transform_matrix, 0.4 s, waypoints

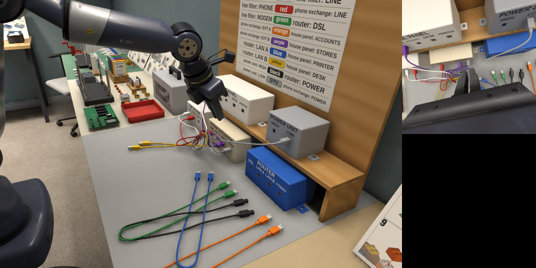R 638 -52 178, 46 7 -89, 14 -99 -1, 7. Base. Camera 299 -643 486, 39 79 -48, 90 -44 1
matrix: 0.879 0.139 0.457 0.638 0.120 -0.990 0.071 -0.052 0.462 -0.007 -0.887 0.178; gripper: 0.007
base: 0.000 0.000 0.000

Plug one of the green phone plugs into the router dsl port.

matrix: 0.909 0.176 0.378 0.615 0.161 -0.984 0.071 -0.133 0.385 -0.004 -0.923 0.143; gripper: 0.000
